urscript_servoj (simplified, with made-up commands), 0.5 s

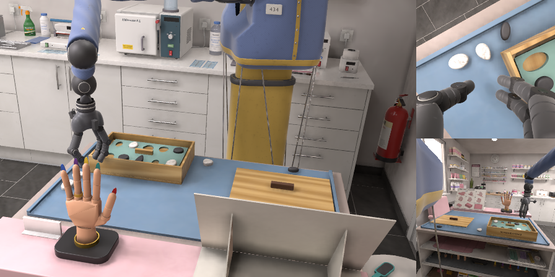R joints 94 77 -117 88 -67 2 -35, 624 -757 945, 0 1 -100, -71 71 0, 40, tips 0 -32 176, 15 31 178, -15 30 178. Torso joints 871. Base. Camera 1942 -504 1629, -90 10 -42, 9 99 5
servoj([1.6472, 1.3526, -2.0378, 1.5273, -1.1744, 0.0318, -0.6100])
rq_move(188)
set_thumb([0.000, -0.032, 0.176])
set_index([0.015, 0.031, 0.178])
set_middle([-0.015, 0.030, 0.178])
set_torso([0.871])
set_base([0.000, 0.000, 0.0000])

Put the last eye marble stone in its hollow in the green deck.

servoj([1.6102, 1.2989, -2.0701, 1.3658, -1.1120, 0.0940, -1.0709])
set_thumb([0.000, -0.031, 0.176])
set_index([0.015, 0.030, 0.178])
set_base([0.000, 0.000, -0.0003])
